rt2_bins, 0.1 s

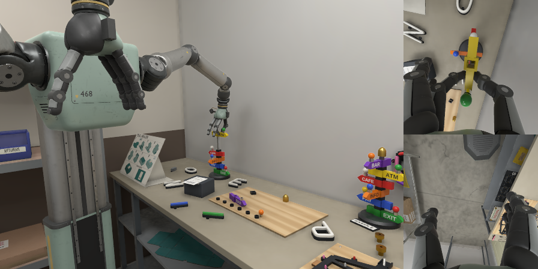R 444 -196 486, 0 0 -100, 0 100 0, 126, tips 0 -75 145, 23 74 147, 0 74 147, -23 74 147. L -29 847 284, -16 3 -99, 17 99 0, 8, tips 0 12 144, 23 -78 145, 0 -13 146, -23 -77 145. Base. Camera 881 -448 485, -63 77 -13, 78 63 -4

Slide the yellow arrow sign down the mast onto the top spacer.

0 128 128 128 128 128 128 0 128 128 128 128 128 128 128 128 128 128 128 128 128 128 126 128 128 128 255 128 128 128 128 128 128 128 128 128 128 128 128 128 128 128
